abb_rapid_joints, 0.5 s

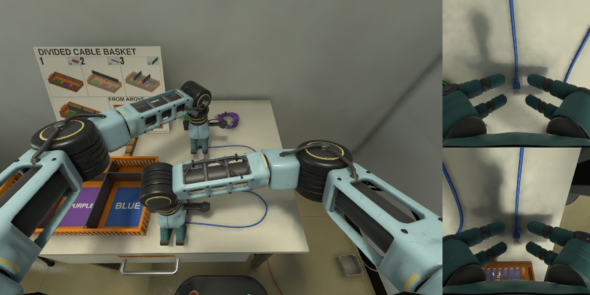R joints 67 -5 -95 93 67 -88 -81, 300 117 770, 0 0 -100, -100 0 0, 28, tips 19 -22 109, 19 22 109, -19 22 109, -19 -22 109. L joints 75 11 -89 55 -101 80 -135, 570 72 770, 0 0 -100, -100 -1 0, 28, tips 19 22 109, 19 -22 109, -19 -22 109, -19 22 109. Torso joints 630. Base. Head 0 52. Camera 130 1 1323, 62 0 -79, 0 -100 0
T_ROB_R: MoveAbsJ [67.2,-4.5,-95.0,93.2,67.0,-88.4,-81.0], vmax, fine, tool0;
T_ROB_R: g_MoveTo 28.0;
T_ROB_R: Set_thumb [18.6,-22.0,108.7];
T_ROB_R: Set_index [18.6,22.3,109.0];
T_ROB_R: Set_middle [-18.6,22.3,109.0];
T_ROB_R: Set_ring [-18.6,-22.1,109.1];
T_ROB_L: MoveAbsJ [75.5,11.0,-89.5,54.8,-100.7,80.1,-134.8], vmax, fine, tool0;
T_ROB_L: g_MoveTo 28.0;
T_ROB_L: Set_thumb [18.6,22.0,108.5];
T_ROB_L: Set_index [18.6,-22.2,108.8];
T_ROB_L: Set_middle [-18.6,-21.8,108.6];
T_ROB_L: Set_ring [-18.6,21.8,108.6];
Set_torso [629.8];
Set_base [0.0,0.0,0.0];
Set_head [0.0,51.7];

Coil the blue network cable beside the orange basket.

T_ROB_R: MoveAbsJ [65.7,-4.4,-96.7,91.7,65.4,-86.4,-81.7], vmax, fine, tool0;
T_ROB_R: g_MoveTo 28.1;
T_ROB_R: Set_index [18.6,22.2,109.1];
T_ROB_R: Set_middle [-18.6,22.2,109.1];
T_ROB_R: Set_ring [-18.6,-22.0,109.1];
T_ROB_L: MoveAbsJ [73.8,9.9,-90.1,52.3,-101.2,78.0,-136.0], vmax, fine, tool0;
T_ROB_L: g_MoveTo 27.7;
T_ROB_L: Set_thumb [18.6,22.1,108.6];
T_ROB_L: Set_index [18.6,-21.7,108.5];
T_ROB_L: Set_middle [-18.6,-21.3,108.5];
T_ROB_L: Set_ring [-18.6,21.3,108.4];
Set_base [0.0,-0.2,0.0];
Set_head [-0.1,51.7];
